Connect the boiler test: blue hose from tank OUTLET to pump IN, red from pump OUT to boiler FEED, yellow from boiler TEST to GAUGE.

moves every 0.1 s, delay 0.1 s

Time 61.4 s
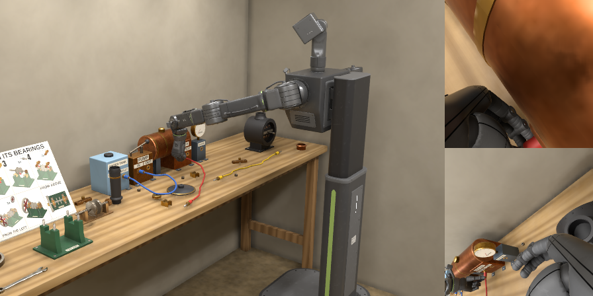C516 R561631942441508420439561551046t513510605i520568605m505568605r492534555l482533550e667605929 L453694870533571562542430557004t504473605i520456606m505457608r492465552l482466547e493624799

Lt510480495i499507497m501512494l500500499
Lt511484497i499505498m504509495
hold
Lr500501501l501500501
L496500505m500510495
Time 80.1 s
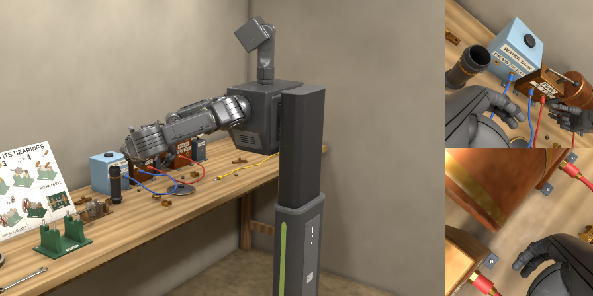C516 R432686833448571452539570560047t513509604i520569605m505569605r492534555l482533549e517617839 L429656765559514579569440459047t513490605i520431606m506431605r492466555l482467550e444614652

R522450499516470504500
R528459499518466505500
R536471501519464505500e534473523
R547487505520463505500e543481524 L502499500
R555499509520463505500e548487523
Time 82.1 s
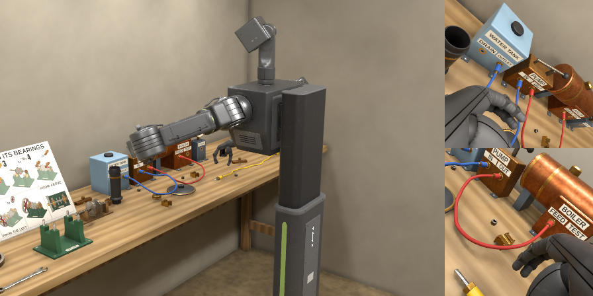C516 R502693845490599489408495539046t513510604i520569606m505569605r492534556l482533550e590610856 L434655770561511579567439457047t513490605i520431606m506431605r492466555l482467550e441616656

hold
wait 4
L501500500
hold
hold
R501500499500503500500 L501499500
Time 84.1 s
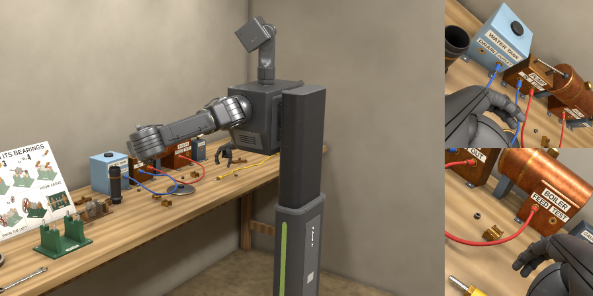C516 R502693843487599492421494561046t513510604i520569606m505569605r492534556l482533550e588613856 L434655770561511579567439457047t513490605i520431606m506431605r492466555l482467550e441616656

hold
R501500499
R501501499
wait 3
R501505499t500503500i500497499m500498500
R501511499t500506500i500495499m500495500
R501519499i500495500
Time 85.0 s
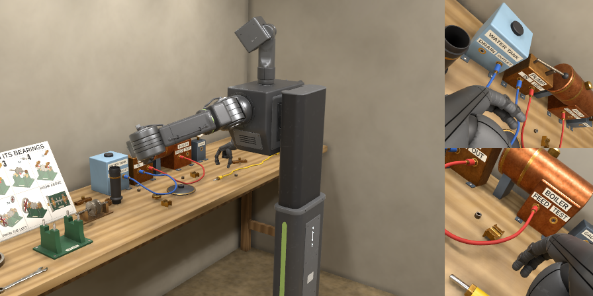C516 R502694843487599492421495561045t513511604i520568605m505569605r492534556l482533550e588614856 L434655770561511579567439457047t513490605i520431606m506431605r492466555l482467550e441616656

R501523500t500504500i500496500m500495500
R501525500t500503500i500496500m500495500
R501525500t500503500i500496500
R501521499t500503500i500496500m500496500
R500516499t500503500i500496500m500496500
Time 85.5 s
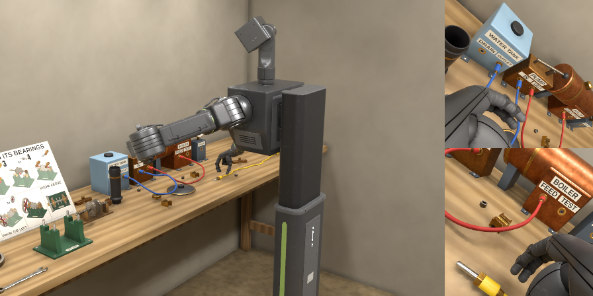C516 R503703843487599492421495561031t513517604i520561605m505561605r492534556l482533550e585618856 L434655770561511579567439457047t513490605i520431606m506431605r492466555l482467550e441616656

Rt500503500i500496500m500496500
R501504500t500503500i500496500m500496500
Rt500503500i500496500m500496500
Rt500504500i500496500m500496500
Ri500496500m500495500
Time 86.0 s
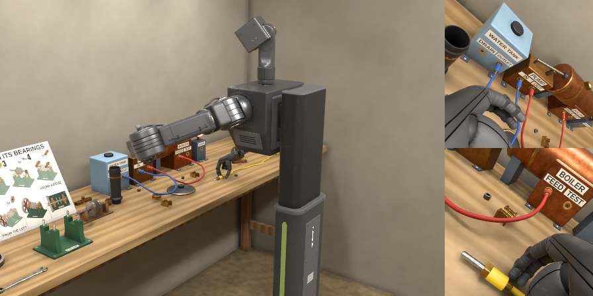C516 R502707843487599492421495561021t513521604i520555605m505555605r492534556l482533550e583620855 L434655770561511579567439457047t513490605i520431606m506431605r492466555l482467550e441616656

Rt499504500i500496500m500495500
Rt499504500i500496500m500495500
Rt500504500i500496500m500495500
Rt500504500i500496500m500495500
Rt500504500i500496500m500495500
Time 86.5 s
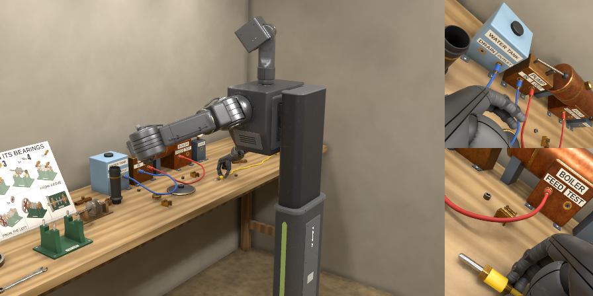C516 R502707843487599492421495561009t512527604i520549605m505548605r492534556l482533550e583620855 L434655770561511579567439457047t513490605i520431606m506431605r492466555l482467550e441616656

R501497499t500499500i500495500m500495500
R501493499i500501500m500494500e497493502
R499485500500501499500m500493499e499489503
R495475502499503498500t500507499i500497499m500498498
R488464505497507497500t501512497i499494499m499497497r500500498l500500499
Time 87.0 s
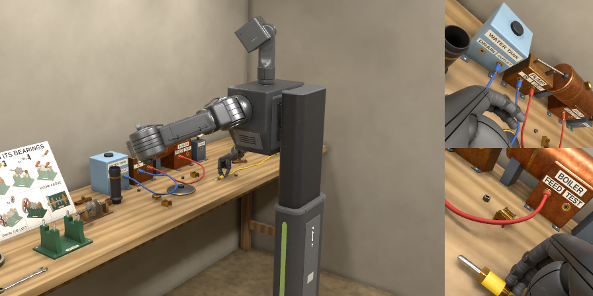C516 R502705843487599492421495561008t512524605i520547605m506542606r492534556l482533550e583619856 L434655770561511579567439457047t513490605i520431606m506431605r492466555l482467550e441616656

R479455508495513495500t501512497l501500498
R471452511492519494500i499495498m499495497r500500497
R465453514490524492500t501511497m499494497l501500498
R462459514488526491500t501513496i499495498m499493496r500500498l500500498
R463466514487528492500t502515495i499494498m499492496r500500498l500500498e456485504
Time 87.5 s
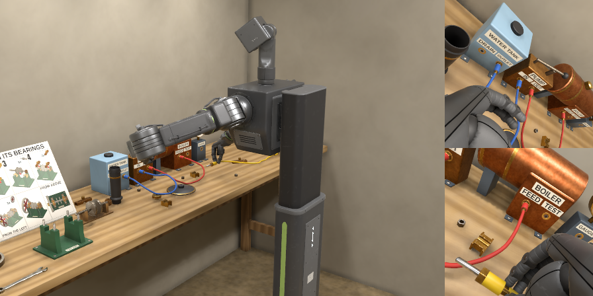C516 R494689847491599486435505576005t512527605i520544605m505544606r492534553l483533548e578612858 L434655770561511579567439457047t513490605i520431606m506431605r492466555l482467550e441616656

R466474513486528493500t502517494i499493497m500491495r500500498l500500498e458486502
R469480513486529494500t502518494i498492497m500490495r500500498
R472485513485529494500t503520493r500500498l500501498
R475488514485529495500r500500498
R481491516485529497500i498491496m498489494r500501498
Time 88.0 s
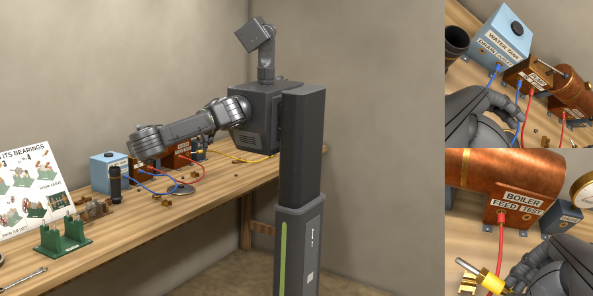C516 R480678853493595470471527592004t513527605i520544605m506544606r492534550l482533545e561607859 L434655770561511579567439457047t513490605i520431606m506431605r492466555l482467550e441616656

R489494519485529499500t502521492l500501499
R498498523485529501500
R506501526485529503500i498492497r499501499l500501499
R510503528485529504500t503515495i499495498m503492496
R512505529485529505500t503510497i499498499m504494497r500501500l500500501
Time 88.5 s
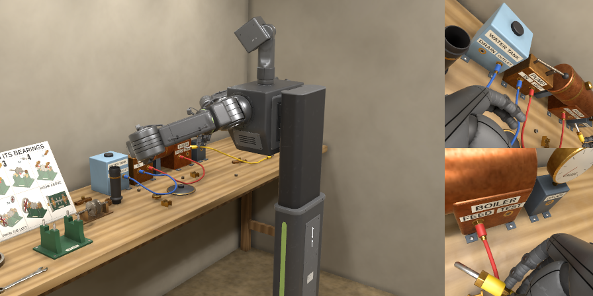C516 R475676860478587455509548587003t510527605i519542605m501543606r492535548l482535543e557608858 L434655770561511579567439457047t513490605i520431606m506431605r492466555l482467550e441616656

R512505528485528505500e510505501
R511506527486527504500t502511497
R509509524487525504500
R507516521490520503500
R503523516493515502500
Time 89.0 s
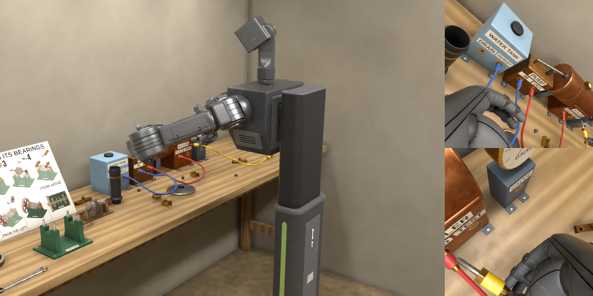C516 R478678871454574451536565566004t512527605i519543605m506544606r492536548l482535544e561611859 L434655770561511579567439457047t513490605i520431606m506431605r492466555l482467550e441616656

R500530511496509501500
R497532507
R497531504r500500501
R497524503
Rl500499501
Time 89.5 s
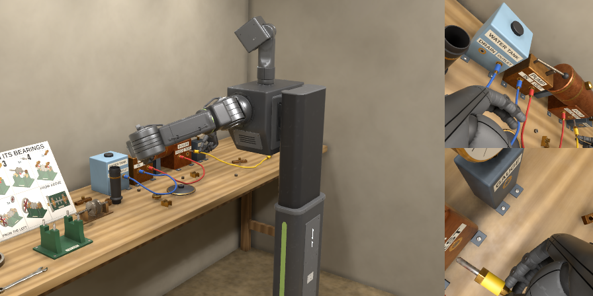C516 R478690877447570453543571556004t512527605i519544605m506544606r492536548l482535544e558617857 L434655770561511579567439457047t513490605i520431606m506431605r492466555l482467550e441616656

R500506500r500499501
hold
hold
Rr499501499l501501499
R501499500500500501500
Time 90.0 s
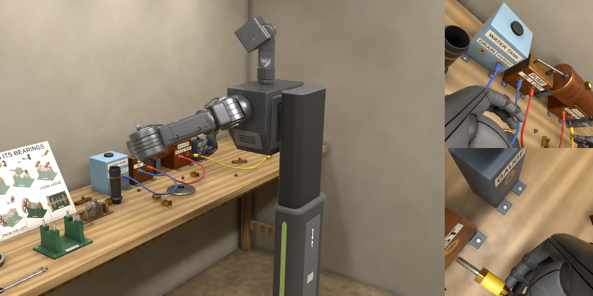C516 R477693877446570453543570556004t512527605i519544605m506544606r492535550l482534545e557619857 L434655770561511579567439457047t513490605i520431606m506431605r492466555l482467550e441616656

R501500502501501502500
R501500504502503504500
R499500505503503504500
R497500506
R494500506
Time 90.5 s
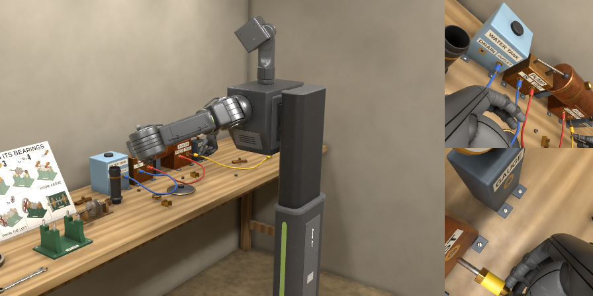C516 R477694878443569456542571557004t512527605i519544605m506544606r491536549l482535544e558619857 L434655770561511579567439457047t513490605i520431606m506431605r492466555l482467550e441616656

R493500506
R494500504
hold
R500499500
hold
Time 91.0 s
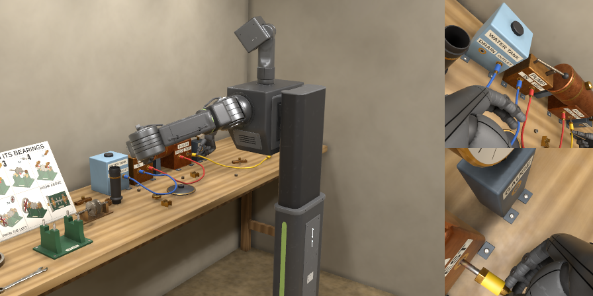C516 R474694881442569457542571557004t512527605i519544605m506544606r491536549l482535544e555620856 L434655770561511579567439457047t513490605i520431606m506431605r492466555l482467550e441616656

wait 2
R498500501
R496501502l500500501
R493501504r500500501l500499501
R491501505
R489499508i500496499r500499501
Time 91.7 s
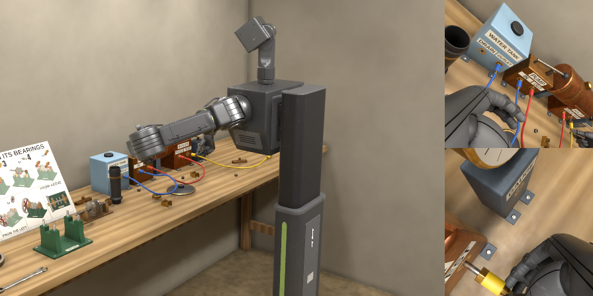C516 R473694881442569457542571557004t512527605i519544605m506544606r491536549l482534545e553621856 L434655770561511579567439457047t513490605i520431606m506431605r492466555l482467550e441616656

R486499510
R486499510l501500501
R485498510r500500501
R486498508 L499500501500500499500
Rr500500501l500500501
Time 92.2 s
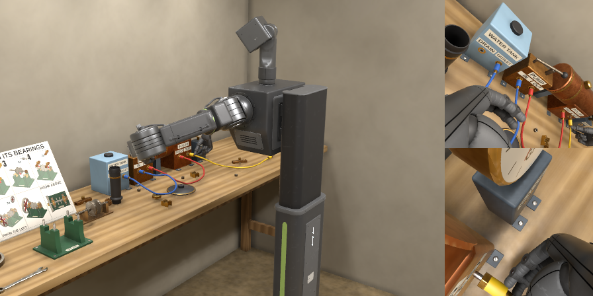C516 R470694885442569457542571557002t509528604i520543605m506541605r491535550l482534546e547622854 L434655770561511579567440457047t513490605i520431606m506431605r492466555l482467550e441616656

Rr500500501 L500500500
hold
hold
hold
R492500503
R490500504
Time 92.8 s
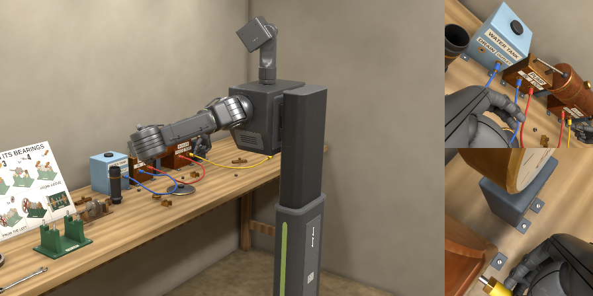C516 R469694885443570456542570557001t507528604i520541605m505541605r491535552l482534547e545623853 L435655770561511579567439457047t513490605i520431606m506431605r492466555l482467550e441616656

Rl501500501
hold
hold
hold
hold
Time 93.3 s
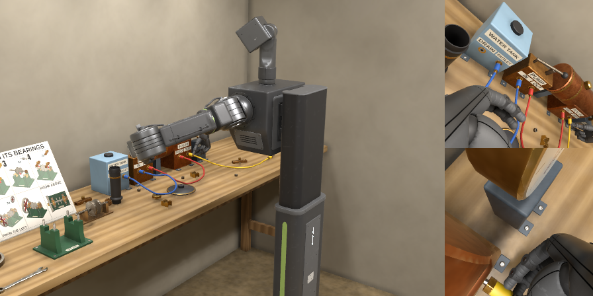C516 R468694886443570456542570557001t506528604i520541605m505541605r491535552l482534548e543623852 L434655770561511579567439457047t513490605i520431606m506431605r492466555l482467550e441616656

R494500500
R497499500t507508498i499500500m500498499r500499501
R501498501500500500500t506501500i500507501m500506501r500500501l500500501
R506497501t506494501i501515501m501515501r500500502e506494505
R509497499t506491501i501515501m501516501l500500501
R509495498499500499500t507491500i500513500m500514500r500500502l500500501
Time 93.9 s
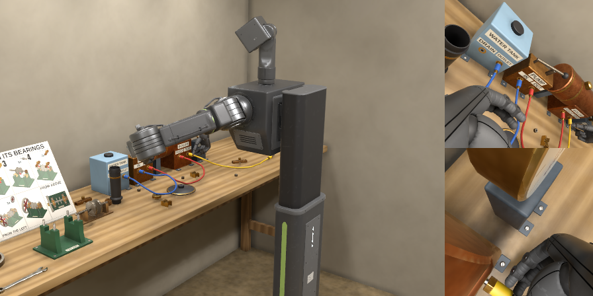C516 R468694886443570456542570557008t507527604i520547605m505546605r491534553l482534548e544622853 L434655770561511579566439457047t513490605i520431606m506431605r492466555l482467550e441616656

R504493496498498498500t504494500i500506500m499507500
R501493494497497497500t501498500m499503500
R502496492t499500500r500499501
R502501491l500499501
R500506491
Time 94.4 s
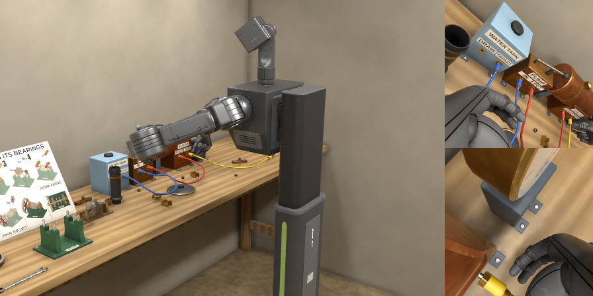C516 R470692885446570453543571556029t514518605i520559606m505560606r492534555l482534549e545620854 L434655770561511579566439457047t513490605i520431606m506431605r492466555l482467550e441616656

R498507492
R497505495
hold
hold
hold
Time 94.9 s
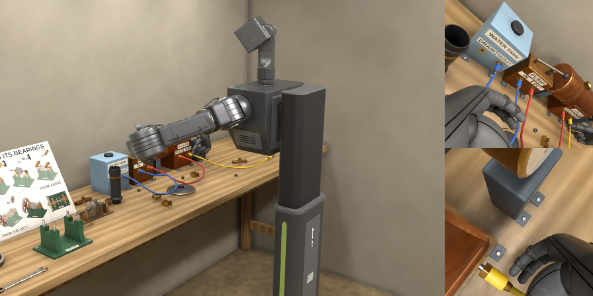C516 R469694882446570453543571556028t513519604i520559606m505560606r492534556l482533550e545621854 L434655770561511579566439457047t513490605i520431606m506431605r492466555l482467550e441616656

hold
Rt500505500i500494500m500494500
hold
Rt500505500i500493500m500494500
Rt500504500i500493500m500494500
Rt500504500i500493500m500494500
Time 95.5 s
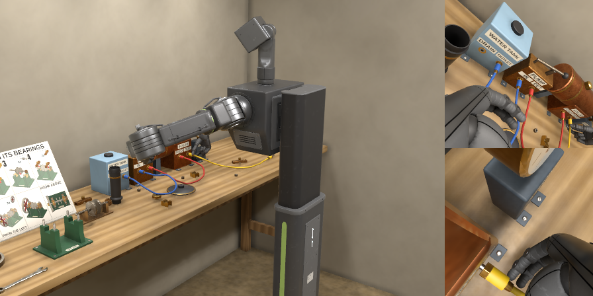C516 R469694882446570453543571556017t513524605i520553606m505554606r492534556l482533550e545621853 L434655770561511579566439457047t513490605i520431606m506431605r492466555l482467550e441616656

Rt500504500i500498499m500494499
R501499499t500505500m500494500
Rt500505500m500495500
Rt500505500m500495500
Rt500500499m500493499
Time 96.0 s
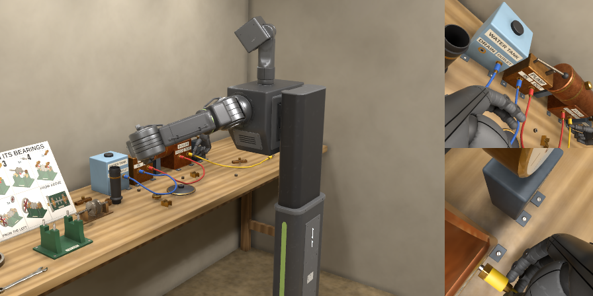C516 R469694883446570453543571556008t513528605i520550605m505547606r492534556l482533550e545621854 L434655770561511579566439457047t513490605i520431606m506431605r492466555l482467550e441616656

Rt500508497i499497499m500495497r500500499
Rt501520492i498491497m499489494r500500498l501501498
Rt503530487i497487495m498485491r500500497
Rt502524491i498491497m498487494
Rt502525490i499491497m498486493r500500498l500500498
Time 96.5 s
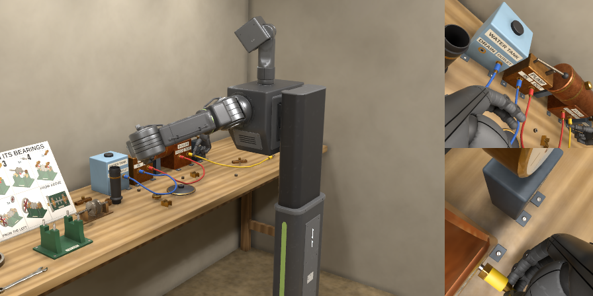C516 R469694882446570453543571556004t513530604i519547604m506546606r492534554l482533548e545621854 L434655770561511579566439457047t513490605i520431606m506431605r492466555l482467550e441616656

Rt504527487i499489496m500485491r500500498
Rt505530485i499488495m502484490r500500498l500500498
Rm498483490r500500498l501500498
Rr500500498
Rr500500498l500501498
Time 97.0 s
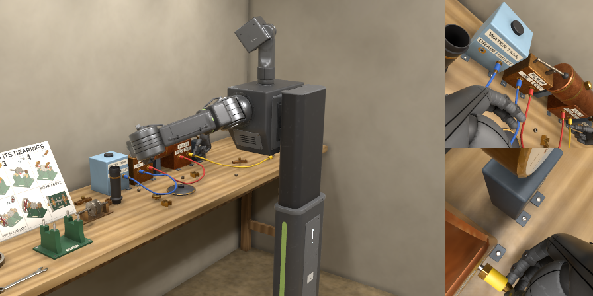C516 R469694882446570453543571556004t513531605i520547605m506547606r492533551l482533546e545621854 L434655770561511579566439457047t513490605i520431606m506431605r492466555l482467550e441616656

Rt503530485r500501498l500500498
R498499501l500500498
R496499502r500501499l500501499
R494499503r500501499
R493499504
R491500506r500501499
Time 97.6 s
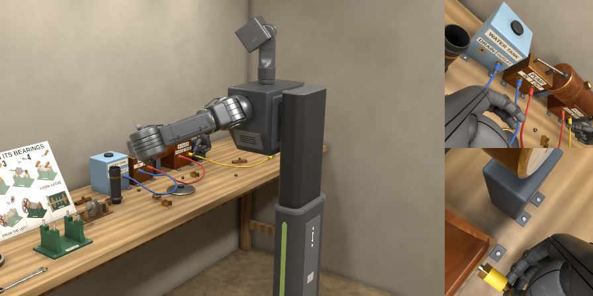C516 R469694883447570453543571556004t514530605i520547605m507546606r492535548l482535543e544622853 L434655770561511579566439457047t513490605i520431606m506431605r492466555l482467550e441616656

R491500506
hold
hold
hold
hold
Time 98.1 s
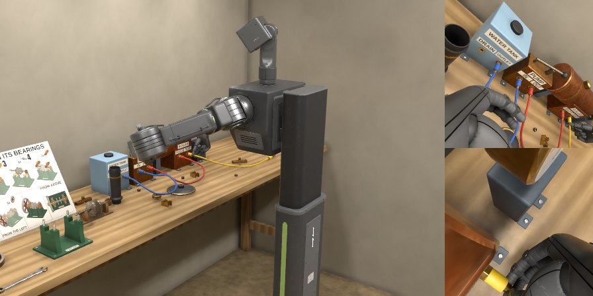C516 R468694883447570452543571556004t513530605i520547605m507546606r492535547l482535543e541622852 L435655770561511579567439457047t513490605i520431606m506431605r492466555l482467550e441616656

hold
R495499502r499501499 L498501503497500503500
R497499501t502520492i499496498m498492495r500500501l500500501 L497501506493500506500
R501497501t500498499i500510501m499509499r500499503l501499503 L496501511487501512500
R505494501t499482500i501518501m499521499r500499505l500499504 L495501516481501518500
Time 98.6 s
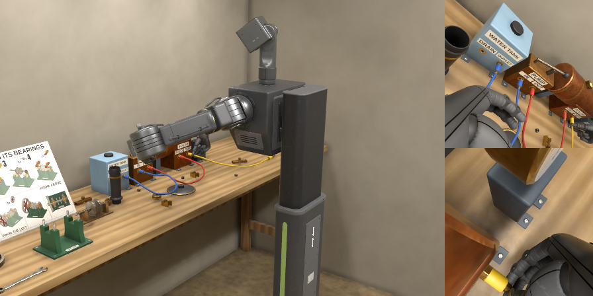C516 R468694883447570452543571556004t513530605i520547605m507546606r491536547l482535543e541622852 L434655770561515578568440458047t513490605i520431606m506431605r492466555l482467550e441615657

R511488504t500478500i501521501m499522499r500499504l500499503 L494501520476500524500e481487530
R518481505500499502500t500481500i500516500m499515500 L493499522472499528500
R524467506499497507500t500492500i499506500m500505500r500500502l500500501 L494498523471498531500
R526456504499494512500l500500501 L494498524470498532500
R525448497498489519500i500499500r500500502l500500501e556481512 L494499526470498531500
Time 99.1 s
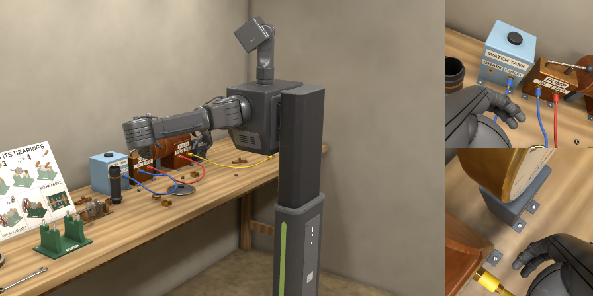C516 R472689885445569452541572557047t513510604i520570606m505569605r492534553l482534547e550619856 L432658778551556565585453475047t513490605i520431606m506431605r492466555l482467550e433610668

R523445487497486526500l500500501 L494499527470499531500e482486574
R523448472496483531500 L495500527470499530500e486473579
R524454457496482534500r500500501l501500501 L496501526471500530500e494462584
R525462444496481535500 L497502522473499527500e502457581
R525469436496480535500r500499501 L497502518477500523500e508460570
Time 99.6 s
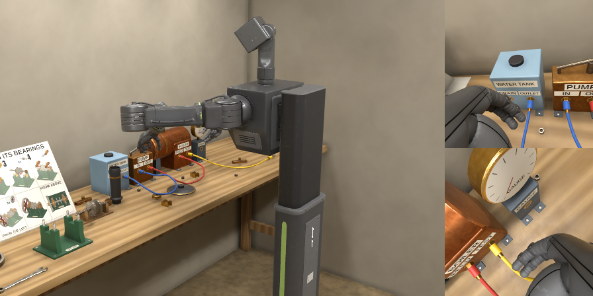C516 R481668878435546439503581558046t513510605i520569606m506569605r492534555l482534549e576613858 L428659788517592534598486489047t513490605i520431606m506431605r492466555l482467550e427603697

R524474431497480535500l500499501 L498501511485500515500e509473549
R523477432497481534500 L498500505492500508500
R520479438497484531500 L499500500
R516483448497487526500
R510488466498491517500
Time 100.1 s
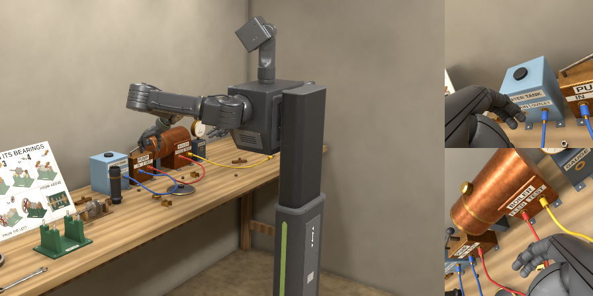C516 R490656851440513421451572549046t513510605i520569606m506569605r492533556l482533550e598612853 L427660793496599514599505491047t513490605i520431606m506431605r492466555l482467550e429592716

hold
hold
R501499497
hold
hold
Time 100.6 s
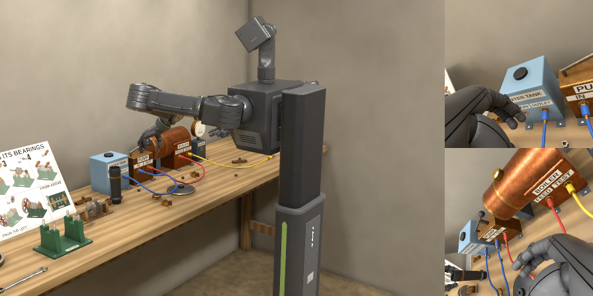C516 R493653843445503417437564544046t513510605i520569606m506569605r492533556l482533550e601612851 L427660793496599514599505491047t513490605i520431606m506431605r492466555l482467550e429592716

hold
hold
R500500498 L500499498
R500500497
hold
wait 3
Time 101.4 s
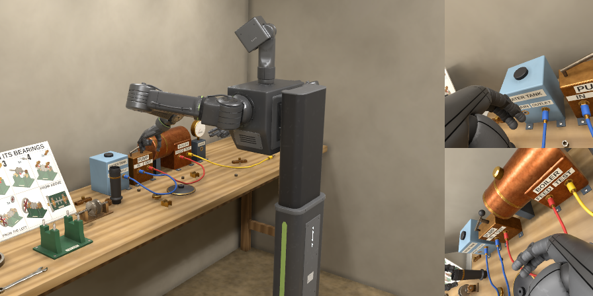C516 R493653842445503416437564544046t513510605i520569606m506569605r492533556l482533550e601612851 L427660792496599514599505491047t513490605i520431606m506431605r492466555l482467550e429592716

B500498499
B500492494
B501483487
B502474480
B502466474
B502459468
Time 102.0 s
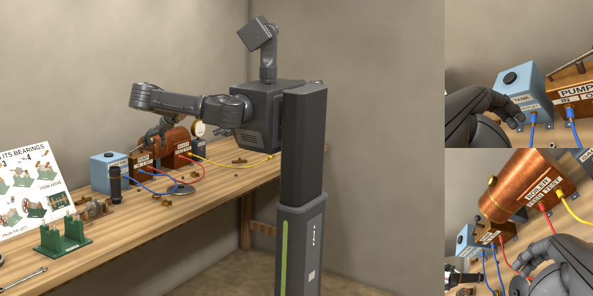C516 R500653848442504418439564546046t513510605i520569606m506569605r492533556l482533550e609612855 L432660801497599515599505487047t513490605i520431606m506431605r492466555l482467550e432592725

L502499500 B501453463
B501447459
B501442455
B502439453
B502438451
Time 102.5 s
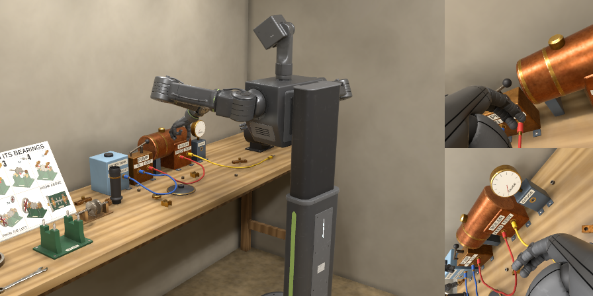C516 R533653876431503427446564554046t513510605i520569606m506569605r492533556l482533550e642612866 L459660838499599515596505473047t513490605i520431606m506431605r492466555l482467550e449592762

B502438451
B501438452
B501440454
B501443456
B502448459
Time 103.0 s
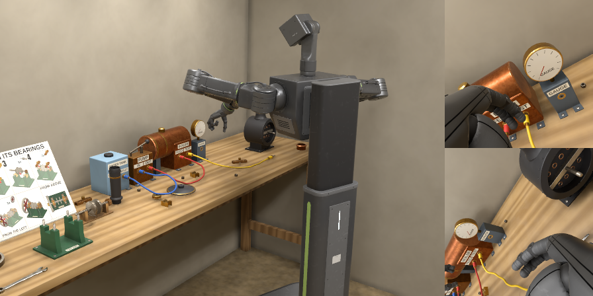C516 R581653903419503441456564563046t513510605i520569606m506569605r492533556l482533550e685612873 L501660879502599514590505456047t513490605i520431606m506431605r492466555l482467550e477592806

B502454464
R498499498500500500500 B502460469
B501468475
B501476481
B501485488
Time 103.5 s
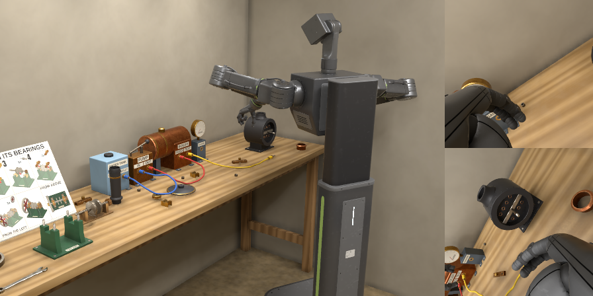C516 R617653916413503452464564568046t513510605i520569606m506569605r492533556l482533550e716612874 L535660903503599514584505445047t513490605i520431606m506431605r492466555l482467550e501592833

B501493494
hold
hold
hold
hold
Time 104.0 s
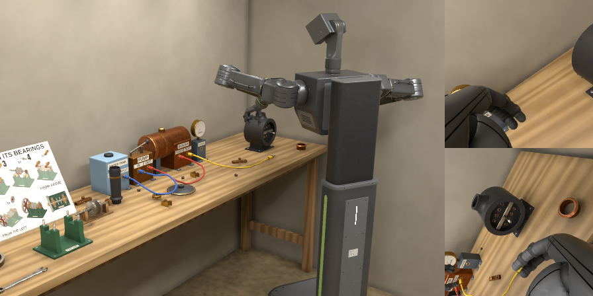C516 R623653918411503454466564569046t513510605i520569606m506569605r492533556l482533550e722612873 L541660906504599514582505443047t513490605i520431606m506431605r492466555l482467550e506592838

hold
hold
hold
hold
L504504500e506497506
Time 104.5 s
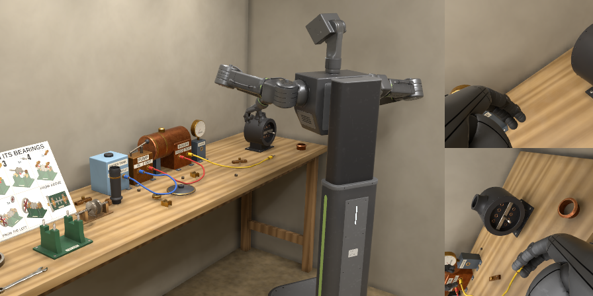C516 R624653918411503454466564569046t513510605i520569606m506569605r492533556l482533550e722612873 L541660907504599514582505443047t513490605i520431606m506431605r492466555l482467550e506592838

L510510503e512494512
L521520507500501500500e525489523
L529530510500502500500e535493531
L536541512e542505536
L539547514501502500500e539524533
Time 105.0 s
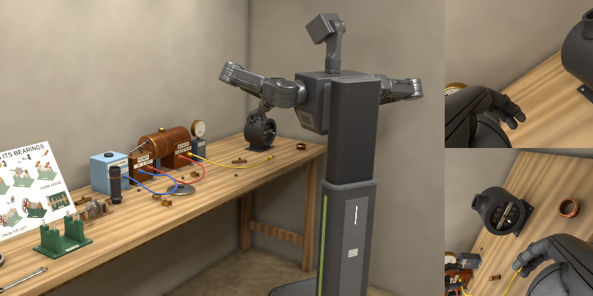C516 R623653918411503454466564569046t513510605i520569606m506569605r492533556l482533550e722612873 L547666909504599514582505443047t513490605i520431606m506431605r492466555l482467550e513590844

L536552512501502500500e533541527
Re499501501 L529553509e528545520
L518549505500502500500e523540514
L510542502
L504527499
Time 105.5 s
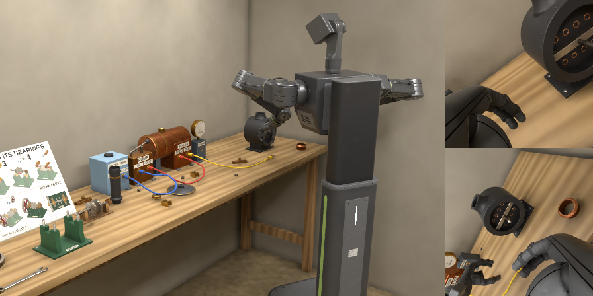C516 R623653918411503454466564569046t513510605i520569606m506569605r492533556l482533550e722612873 L560686914504599514580505441047t513490605i520431606m506431605r492466555l482467550e526603855

L501514499
hold
hold
hold
hold
